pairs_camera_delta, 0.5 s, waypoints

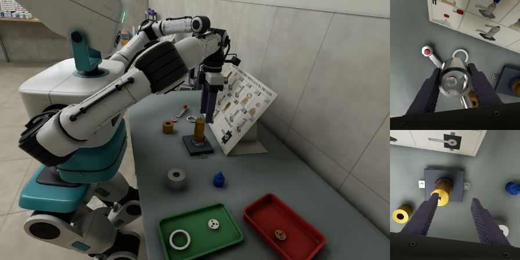R 41 -56 776, -9 84 53, 22 53 -82, 62. L 1 -211 993, -9 84 53, 65 45 -61, 50. Base. Camera 530, 9 -84 -53

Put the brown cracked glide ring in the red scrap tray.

R: position x=-17 y=-14 z=+26 rotation rx=+0.4 ry=-0.9 rz=-0.3 | L: position x=+0 y=-4 z=+5 rotation rx=+0.1 ry=-0.3 rz=+0.3 grip=-10 | base forward=+0 left=+0 turn_left=+0.0
